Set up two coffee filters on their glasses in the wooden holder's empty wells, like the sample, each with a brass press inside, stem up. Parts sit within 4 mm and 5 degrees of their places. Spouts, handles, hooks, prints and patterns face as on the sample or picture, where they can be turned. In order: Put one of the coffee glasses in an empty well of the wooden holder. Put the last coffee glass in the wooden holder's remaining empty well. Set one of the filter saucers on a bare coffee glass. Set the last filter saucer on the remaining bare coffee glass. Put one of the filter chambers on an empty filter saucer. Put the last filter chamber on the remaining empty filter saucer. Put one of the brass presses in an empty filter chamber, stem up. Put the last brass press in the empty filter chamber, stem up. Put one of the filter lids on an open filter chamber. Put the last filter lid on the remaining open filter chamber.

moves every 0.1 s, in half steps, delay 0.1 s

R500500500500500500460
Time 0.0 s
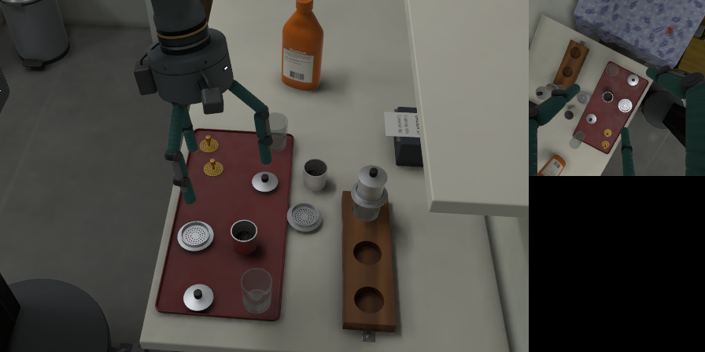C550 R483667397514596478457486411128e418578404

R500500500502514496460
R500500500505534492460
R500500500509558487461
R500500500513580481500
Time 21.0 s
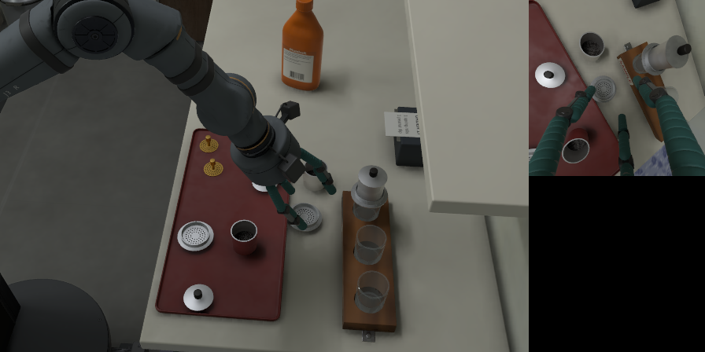C550 R519721426543590511587455523080e450609410

R501518516500492500500
hold
R502502502
hold
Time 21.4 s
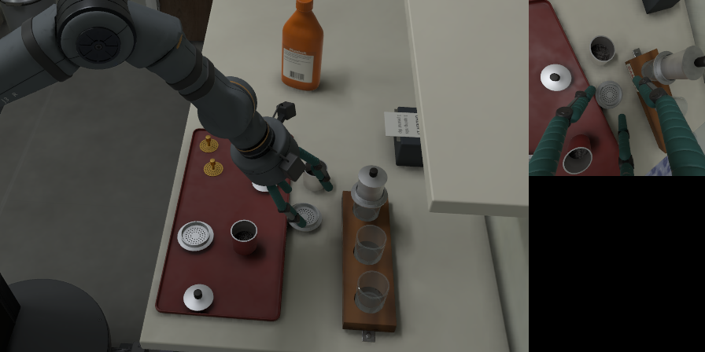C550 R519724429542590513585456527080e449614411

hold
R504508500
R510520503
R514526503502498500500
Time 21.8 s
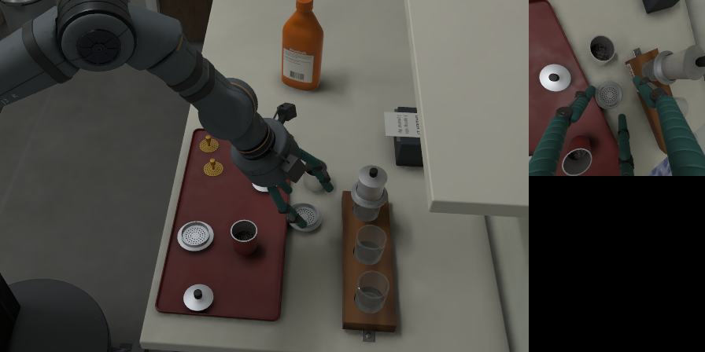C550 R519725429542590513585456527080e450615411

R514526503
R510522501
R508516503500500500460
R506512502500500500460
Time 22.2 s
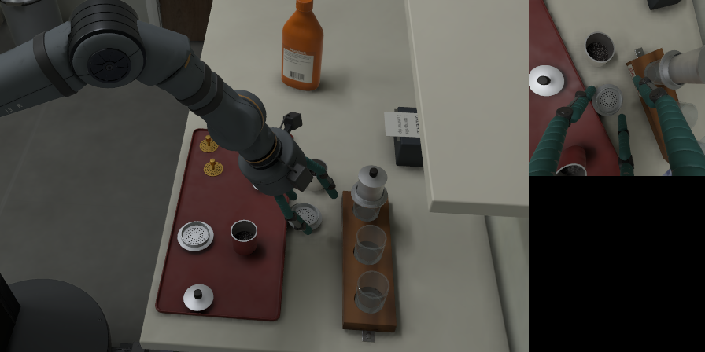C550 R522730430542590515585456527080e452621410

R504506502500500500460
R502502500500500500460
R500500500500500500460
R500500500500500500460
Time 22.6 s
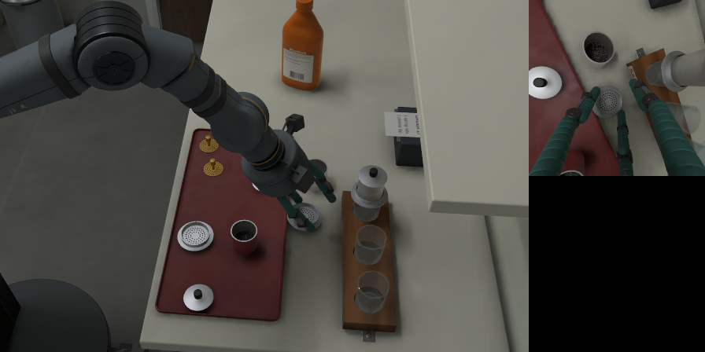C550 R523732430542590515585456528063e453623411

R500500500500500500460
R500500500500500500460
hold
hold
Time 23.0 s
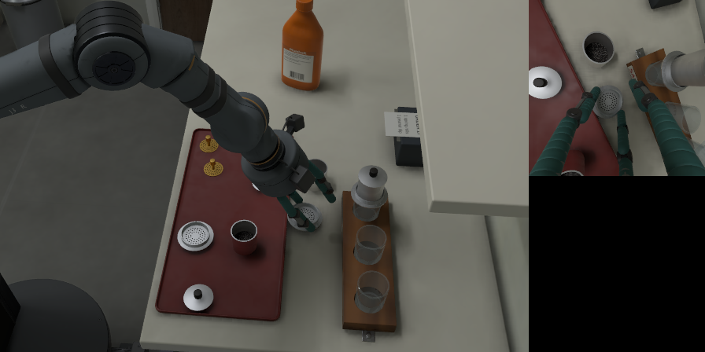C550 R523732430542590515585456528062e453623411

hold
R500484500
R502466498500502500500
R502446498500504500500
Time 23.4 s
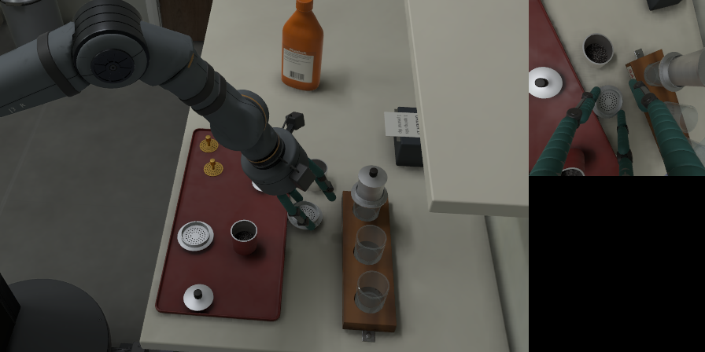C550 R523729430542590515585456527062e452621411

R504432496500508500500
R513418489500514500500
R524414480500516500500e492442501
R539420465498518500500e496462496
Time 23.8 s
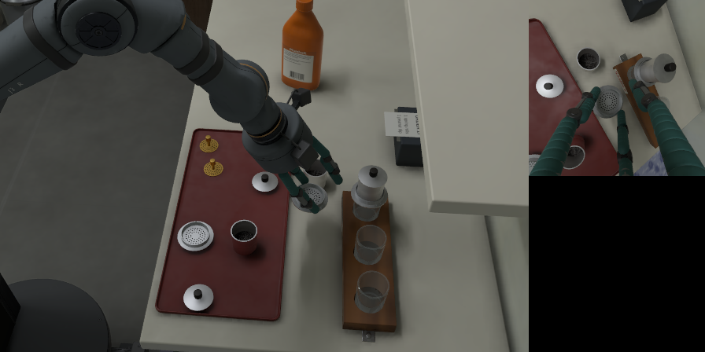C550 R525713429543589512587455521062e451609412

R554434452498520500500
R564460445500522500500
R571486439500522498500
R568508441498520498500
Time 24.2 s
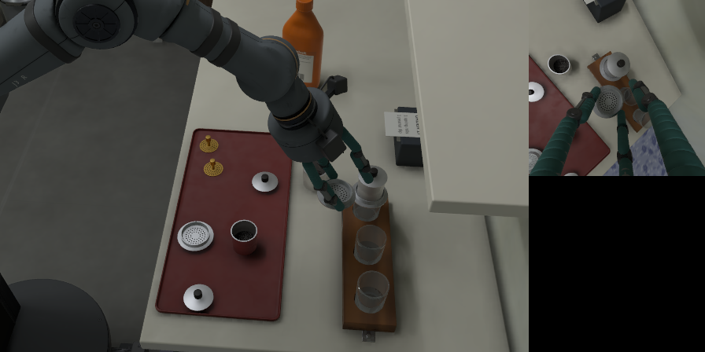C550 R536701418544590505590456507062e452605410

R562522446498520498500
R547530459500518498500
R532532472500514496500
R519526485498510496500
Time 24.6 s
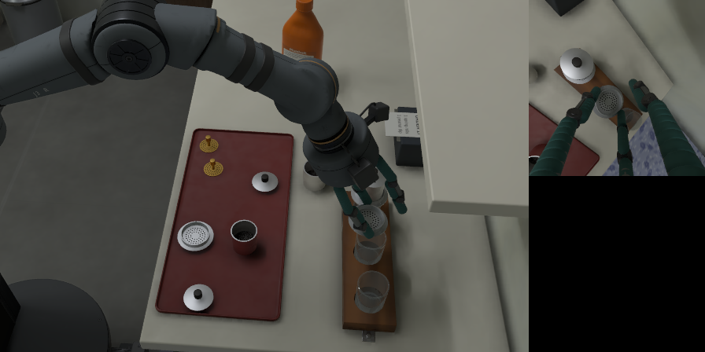C550 R547705408544590499590456496062e461615408

R508518495498506498500
R502510498
hold
R500500500
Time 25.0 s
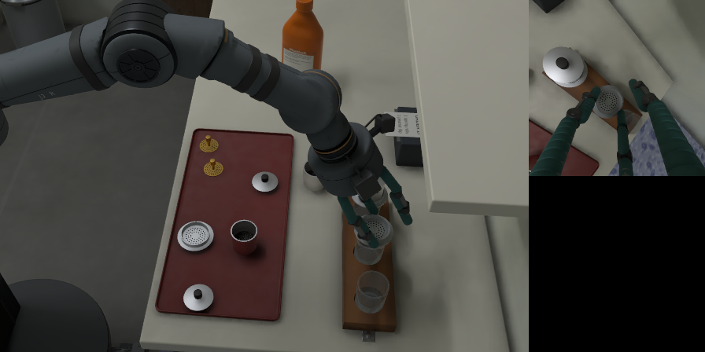C550 R550710406545589496589455491062e463619408

hold
hold
hold
R498504500
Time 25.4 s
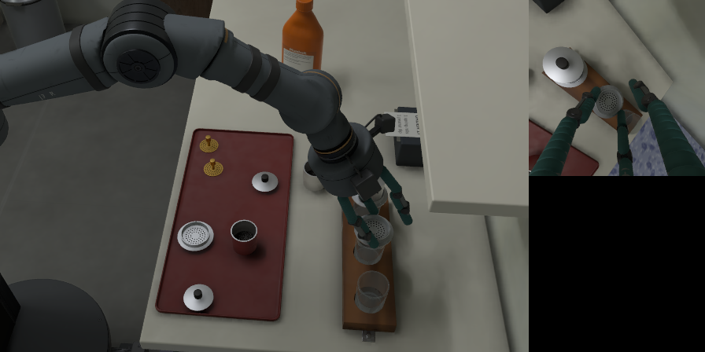C550 R550710406545589496589455491062e463620408

R498508500
R498512500
R500514500
R500514500
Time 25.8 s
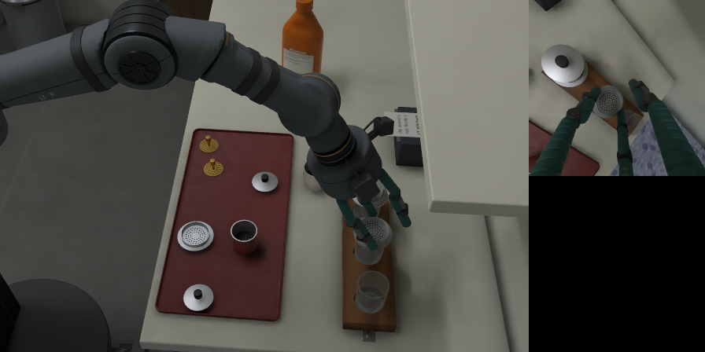C550 R550712406545589496589455491062e463620408

R500512500
R500510502
R500508502
hold
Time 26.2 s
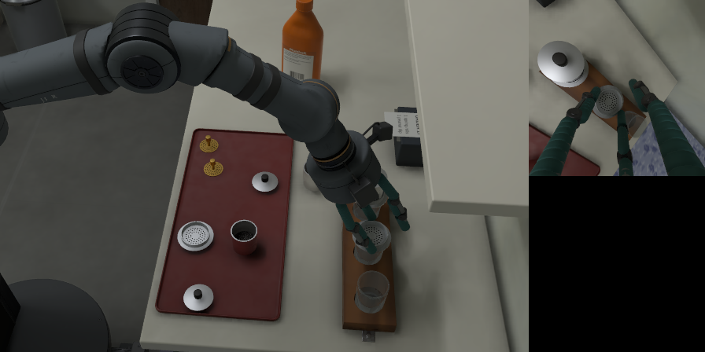C550 R550714406545589496589455491062e464622409

hold
R500502500500500500513
hold
hold
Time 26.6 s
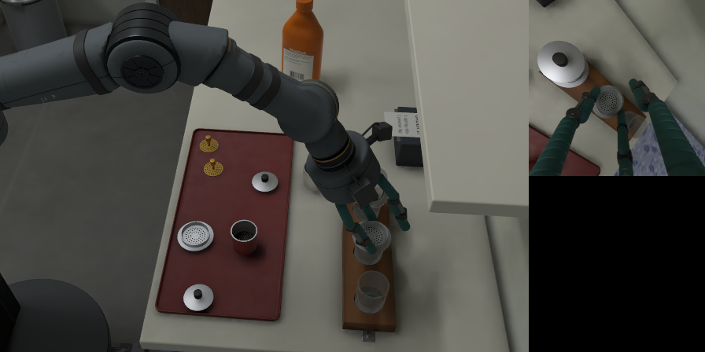C550 R550715406545589496589454492065e464622409

hold
hold
hold
R494486500
R484472501
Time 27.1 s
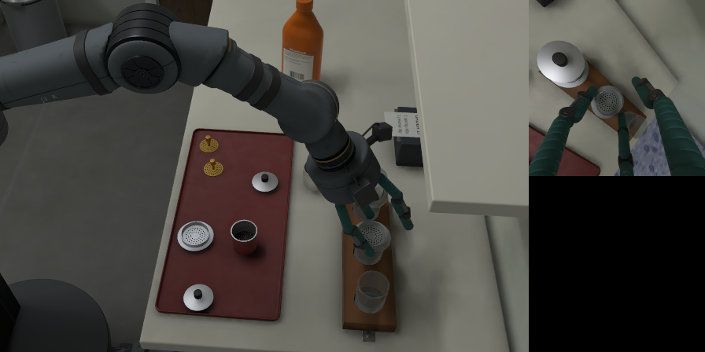C550 R550715406545589496589454491075e464622409

R466464502500494500500
R448464504500486502505
R427474507500478502500
R411486508500470502500
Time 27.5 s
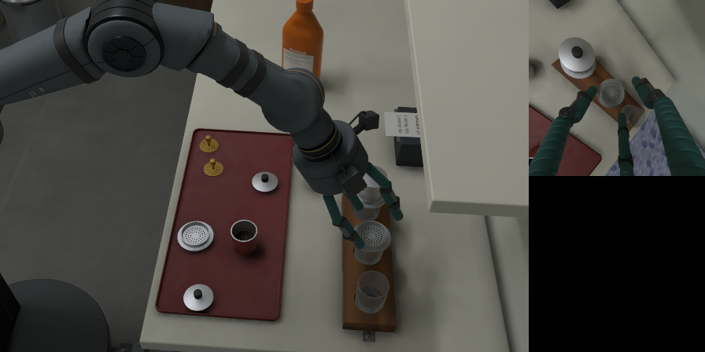C550 R543708407546589498589454496076e459612407

R405496507500468504500
R405502507500466504500
R405508509500464504500
R403510509500464504500
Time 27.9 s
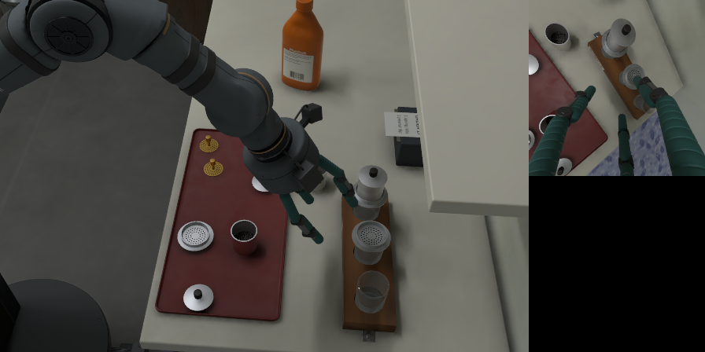C550 R523706408544589508588455517080e446602400

R403512511500466504500
R405514511502466504500
R405518513502464504500
R405522513500464504500
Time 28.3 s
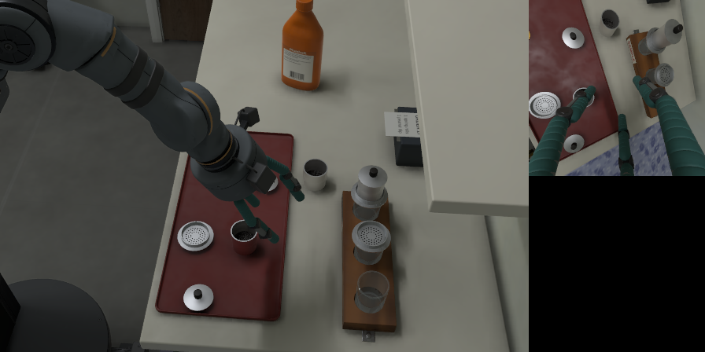C550 R502708411540590518581457539080e431601394

R407524513500464504500
R409528513502464504500
R415530514502464504500
R427532515500466504500
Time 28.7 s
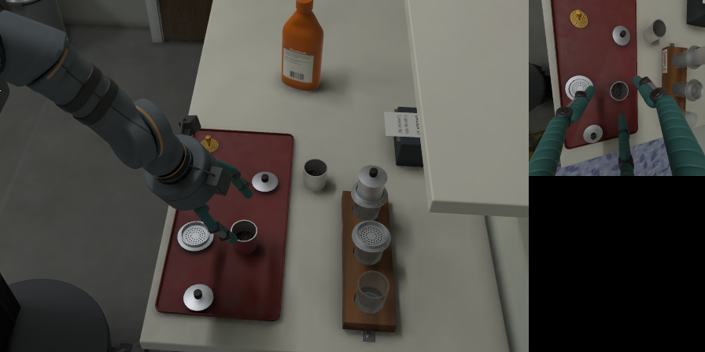C550 R482713413532591527568458560080e418603390

R443534516500470504500
R461532513502476502500
R479528511502484502500
R494518506500490502500
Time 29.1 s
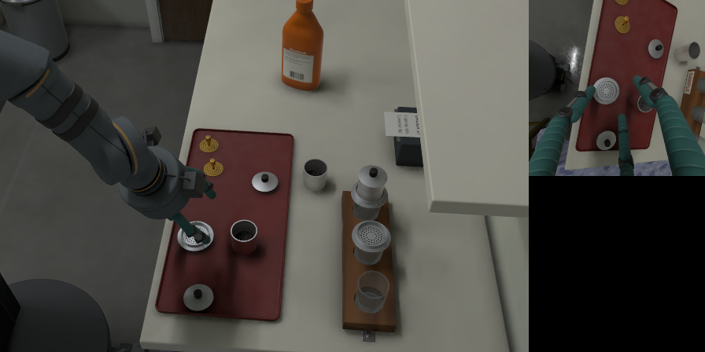C550 R469720417524591533554459574080e414608390

R500510504
hold
hold
hold
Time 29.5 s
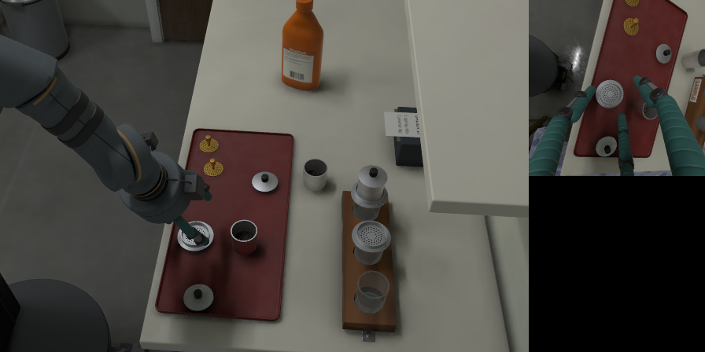C550 R468723418522591534551460576080e415610390

R502510504
R505520508
R507526511
R509526511
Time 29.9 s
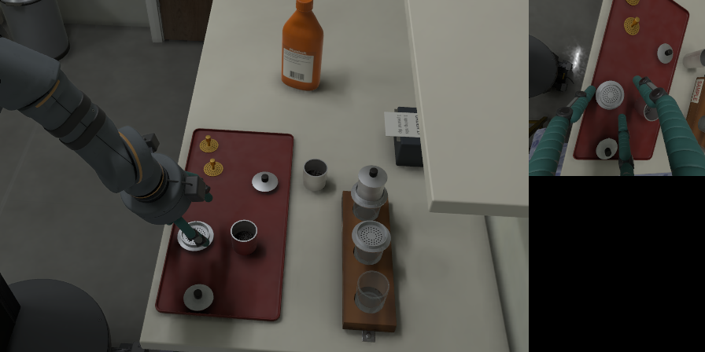C550 R469725418522592534551460576080e416611391

R505522508502500500500
R504516506502500500460
R502512504500500500460
R502506504500500500460
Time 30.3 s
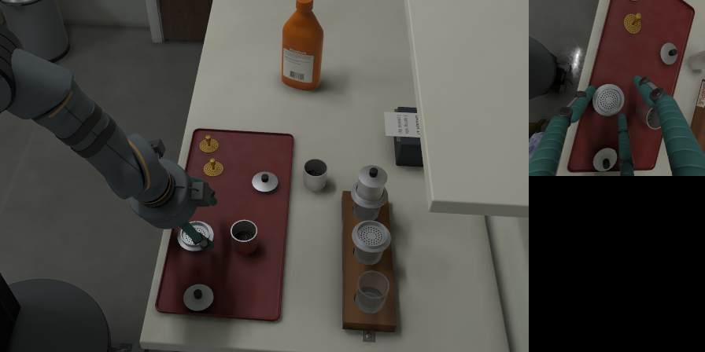C550 R470730420522591535551459576079e419616392

R502502502500500498460
R500500500500500498460
R500500500500500500460
R500500498500500500460
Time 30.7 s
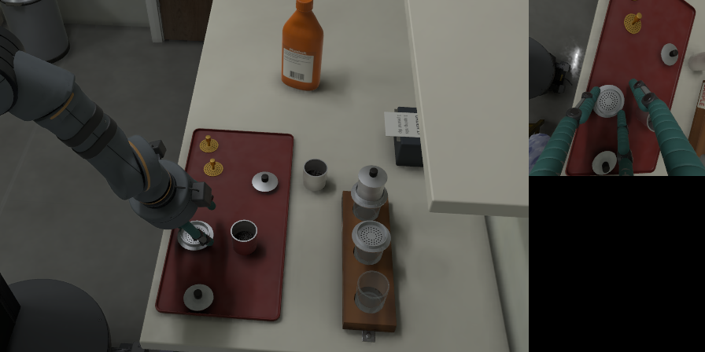C550 R470731421522591535551459576062e419617392

R500500498500500500460
R500500500
hold
hold
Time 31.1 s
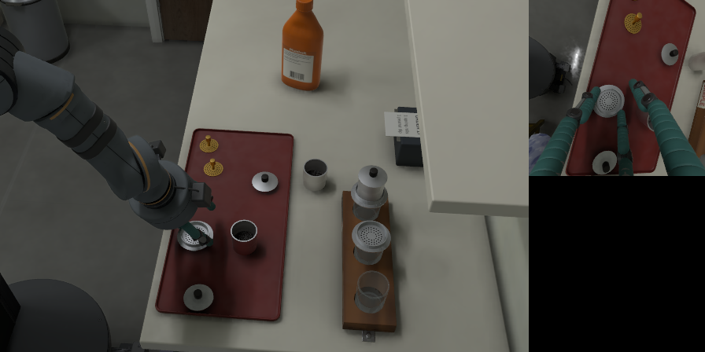C550 R470731421522591535551459576062e419617392

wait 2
R500498500
R500486500
R502470498
R512454495500506500500
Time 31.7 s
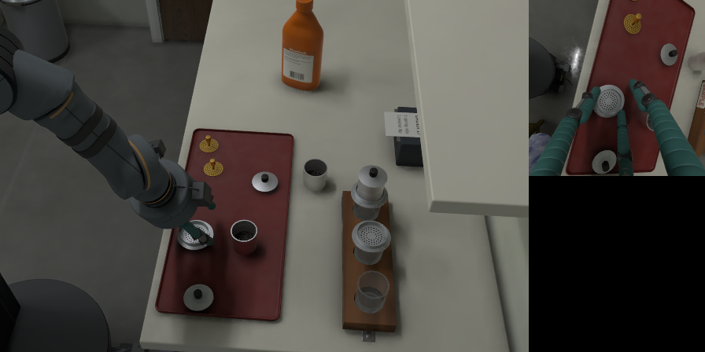C550 R470729421522591535551459576061e418616392

R525442490500514500500
R548442477500522502500
R566448469500528502500
R577458465500532500500
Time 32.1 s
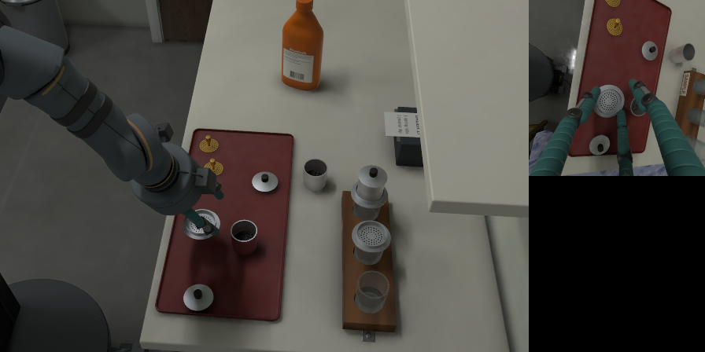C550 R476718418525591532558459570061e419607391

R581464464498534498500
R581470462498534498500
R583472460500534500500
R585478460500534500500
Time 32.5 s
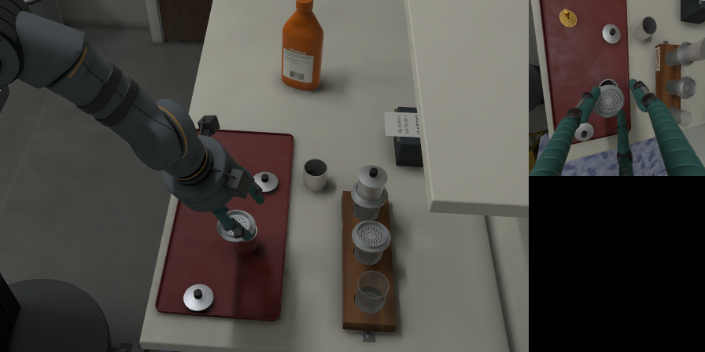C550 R493710410532591525574459554061e427602389

R583482460498536498500
R585484460498536498500
R585484460498534498500
R585490458498534498500
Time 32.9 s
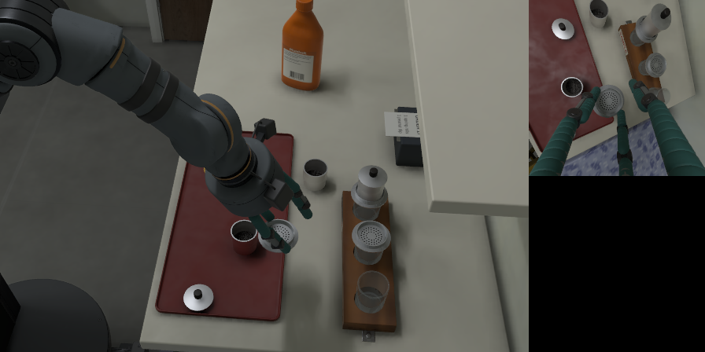C550 R511705401537592516585460533061e438602390

R585494458498534500500
R585496458498536498500
R583502458498536498500
R579508460498536498500
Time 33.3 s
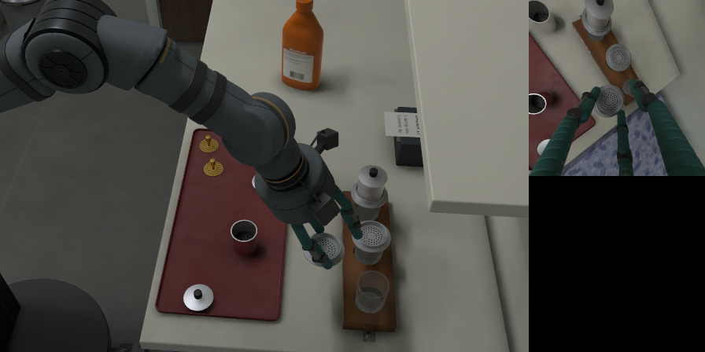C550 R530704392539592506591460510061e450607392

R571514465498534498500
R556520472498528498500
R542522479498522498500
R523522488498516498500
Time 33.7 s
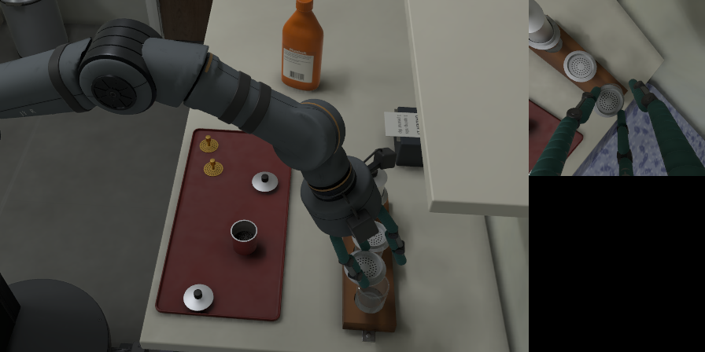C550 R545706384539592496591460487061e461619395

R510518495500510498500
R502510498500504500500
hold
hold
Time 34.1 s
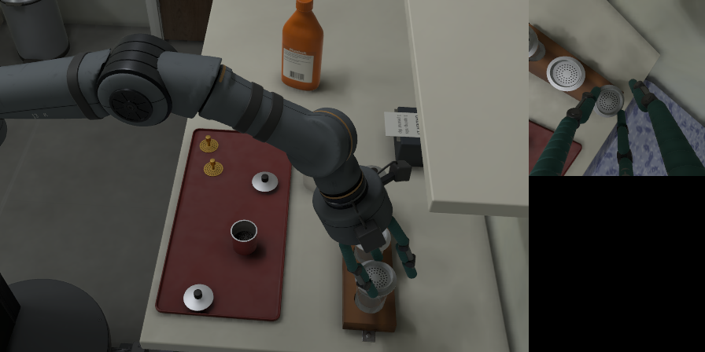C550 R548710382539592492589460480061e464625397

R500500500500500500500
R500500500
R500502500
R498506500
R498510500
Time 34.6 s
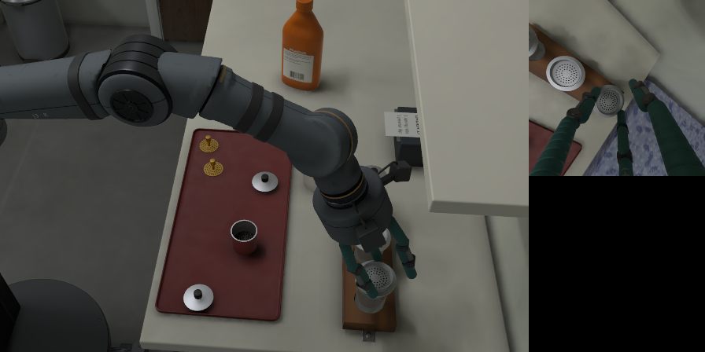C550 R548710382539592492589460480061e464625397

R498514502
R500514502
R500514500
R502510500
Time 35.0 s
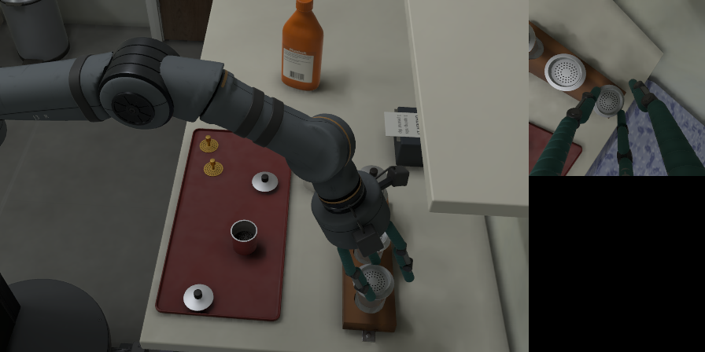C550 R548713382539592492589460480061e464626397

R502508498
R500506500
hold
hold
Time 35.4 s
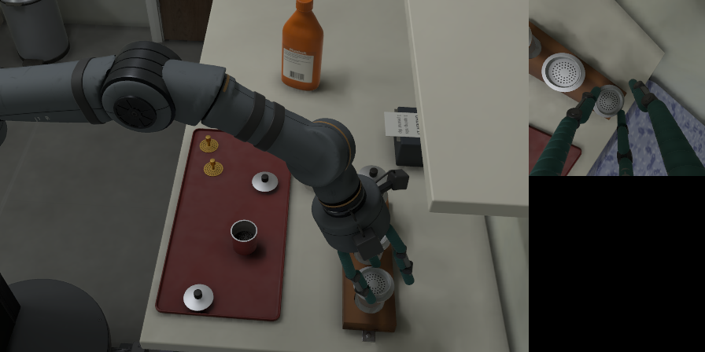C550 R548715382539592492589460480061e465627397

hold
R500500500500500500514
hold
hold
hold
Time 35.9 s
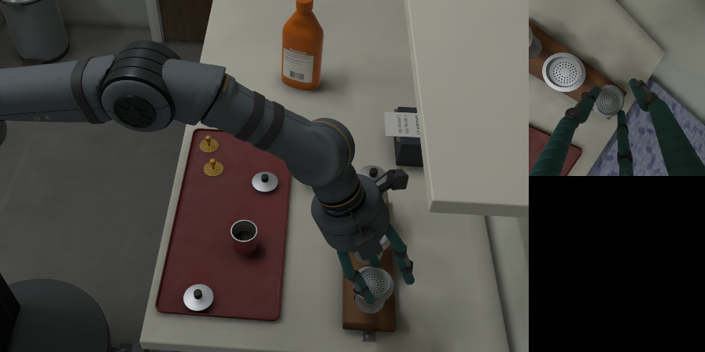C550 R548715382539592492589460480067e464627397

hold
hold
R494486500
R488472505
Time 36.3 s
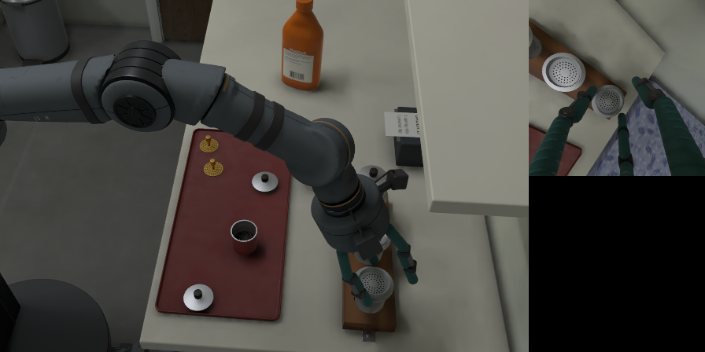C550 R548715382539592492589460480076e464627397

R476462522500496500500e478454502
R469462544500492500504
R463468566500488498500
R460482583500484498500
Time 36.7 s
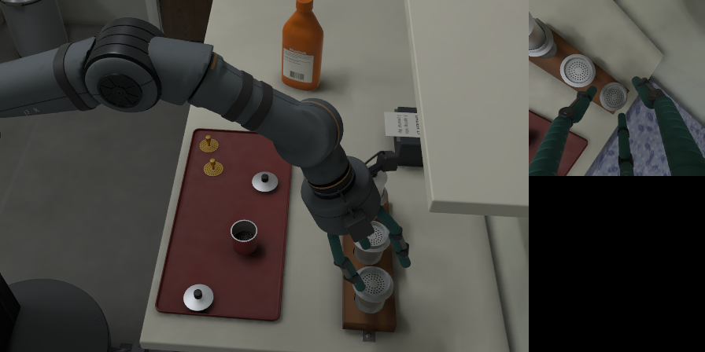C550 R544707387540591493590459483076e460617398

R459492591500482500500
R461496593502482500500
R461500593502482500500
R463504594500482500500
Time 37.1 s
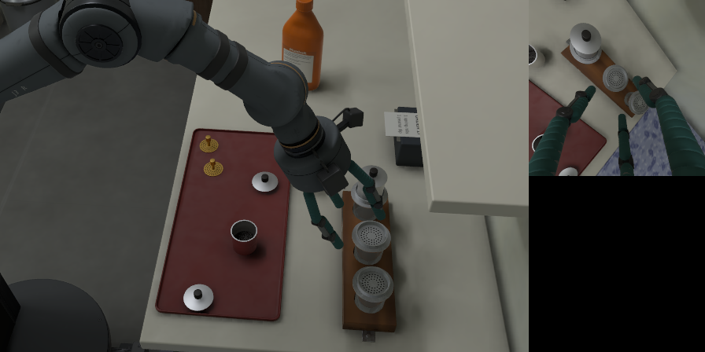C550 R535705406542591498590458494080e454607405

R465510596500480500500
R467512596500480500500
R469518594500480498500e489502541
R473522594502480498500
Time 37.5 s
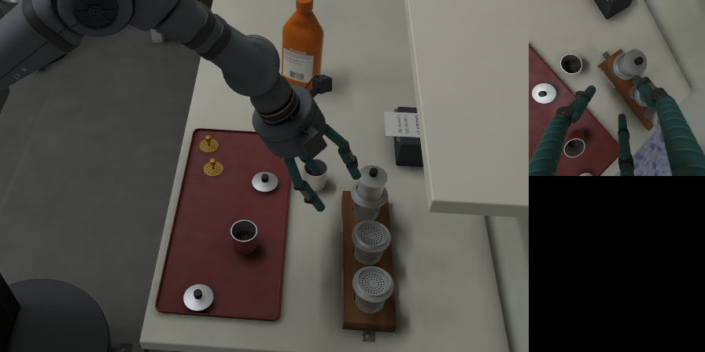C550 R527706427543590504590457507080e451603415

R478528587502482500500
R485532575500482500500
R494536560500484498500
R503534540500488498500
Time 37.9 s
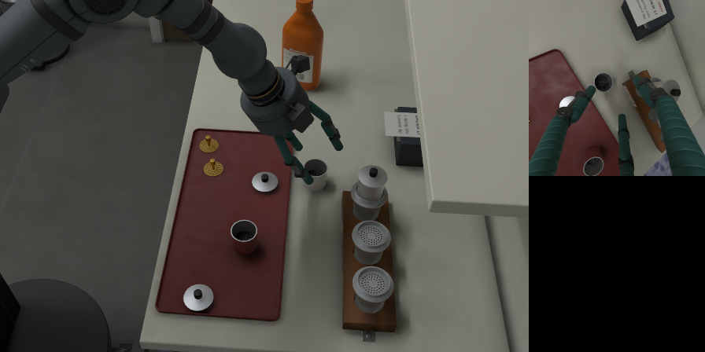C550 R523712446543590511587456520080e450606424

R507528521500490498500
R505520508
R504508502502498500500
hold
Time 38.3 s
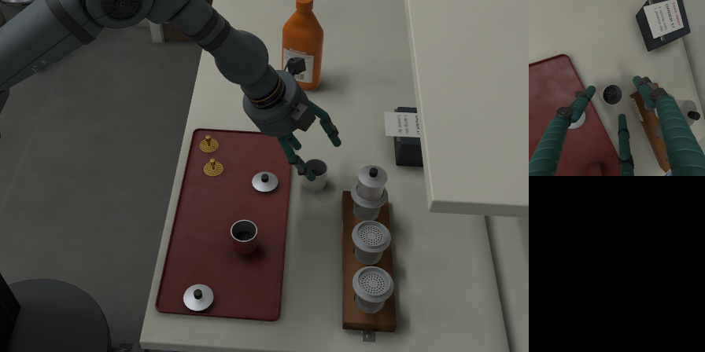C550 R524718452543589513585455527080e453611427

hold
hold
R504510500
R510520501
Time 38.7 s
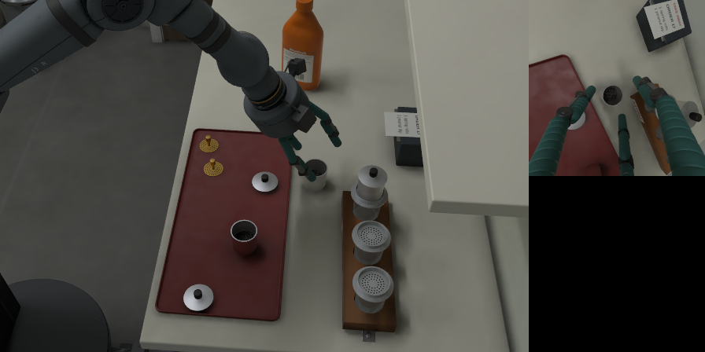C550 R524719452543589514585455526080e453611427

R514528501
R514528501
R512524503
R508516503500500500460
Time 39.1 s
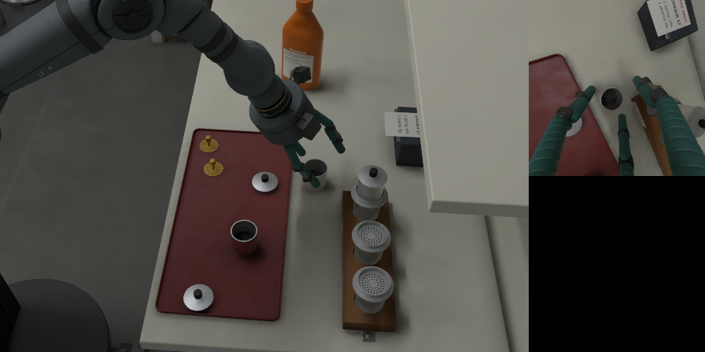C550 R526724452543589514585455526080e456616428

R504510502500500500460
R502506500500500500460
R502502500500500500460
R502500500500500500460
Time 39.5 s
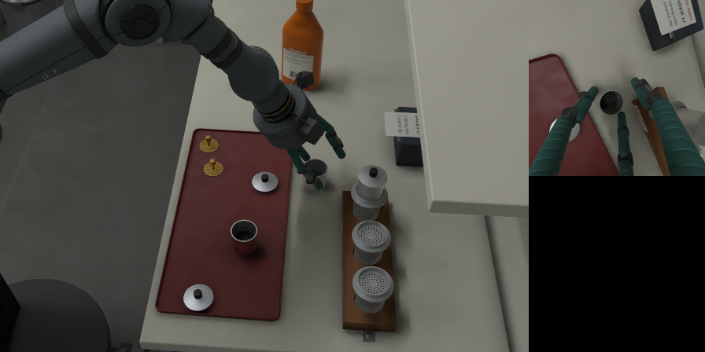C550 R527727453542589514585455527067e457619428

R500500500500500500460
R500500500500500500460
R500500500500500500460
R500500500500500500460
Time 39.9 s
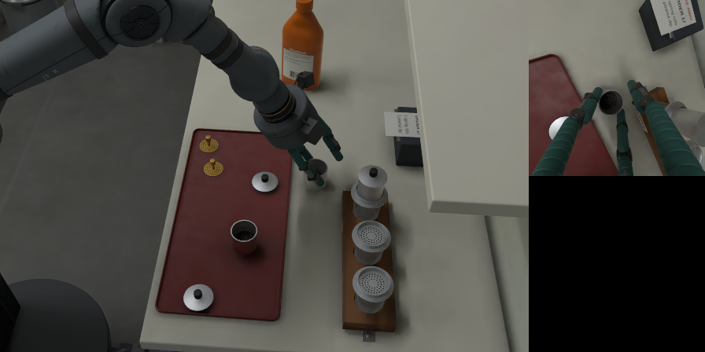C550 R528727453542589514585455527055e457619428

hold
hold
hold
R500484500
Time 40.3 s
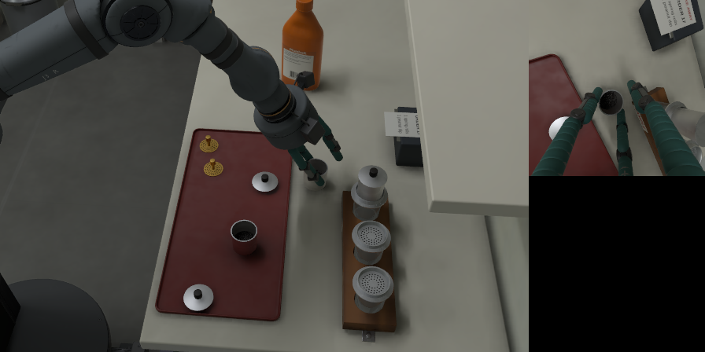C550 R528727453542589514585455527055e457619428

R500462498
R500438496500502500500
R502420494500506500500
R507406484500512500500
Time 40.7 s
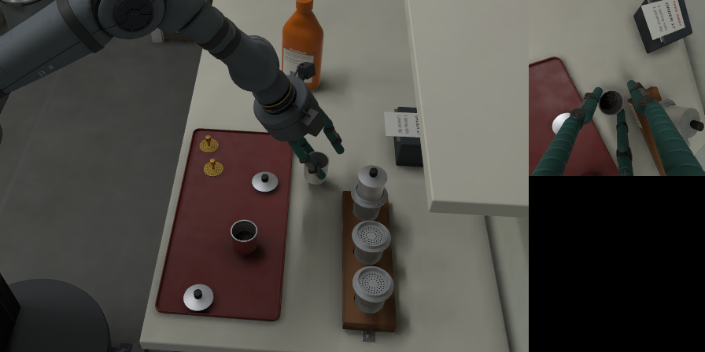C550 R528719452543589514585455526055e455613427

R516400471498514500500
R524406452498516500500
R531420434500518500500
R540444419500518500500
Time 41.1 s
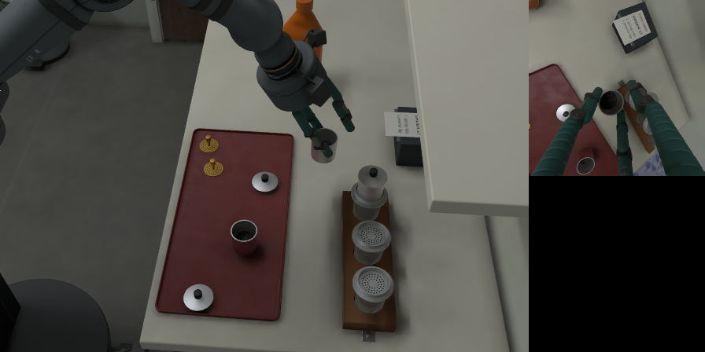C550 R530698446544589509588455518055e450602424

R547468407500516500500
R549492401500516500500
R547512401500518500500
R543528411498518498500
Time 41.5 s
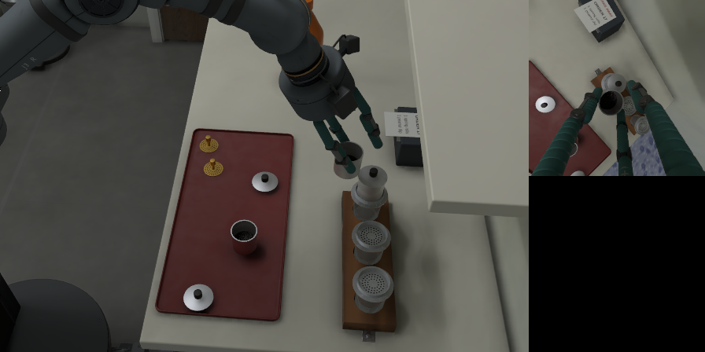C550 R540690426544590504590456506055e453602416

R536536422498516498500
R528538440498514498500e522544476
R519538457500512498500
R510530475500508498500
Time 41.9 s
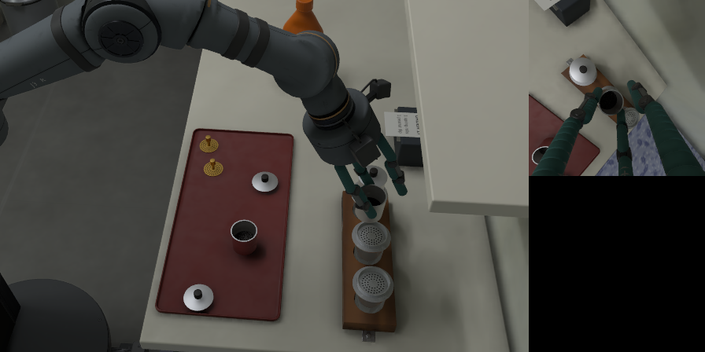C550 R548697409544590499590456495055e460612409

R505520490500504498500
hold
R500502500
hold
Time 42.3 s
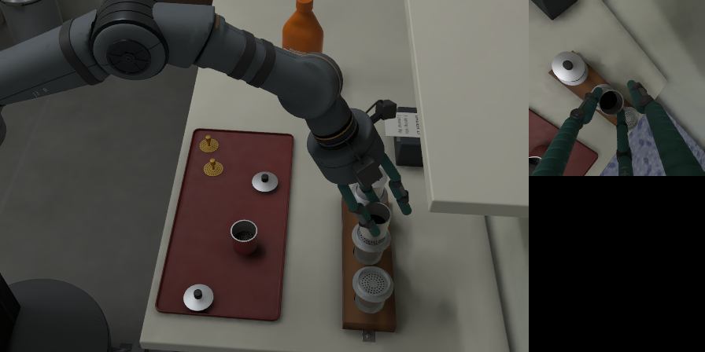C550 R549702406545589497589455492055e461615408

hold
R500500502
hold
hold
